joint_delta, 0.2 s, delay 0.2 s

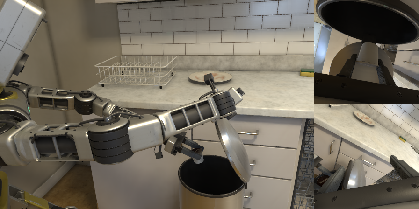R joints 102 49 -103 53 -24 47 -108, 683 -306 1008, 67 65 -37, 69 -36 63, 110. L joints 80 -19 -112 33 -124 6 -133, 629 -244 812, 62 -69 -38, 74 67 -1, 48. Torso joints 280. Camera 129 -885 1322, 43 83 -36, 87 -48 -5

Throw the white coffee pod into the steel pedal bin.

R500501500501500499499500 L478481524474462505501495
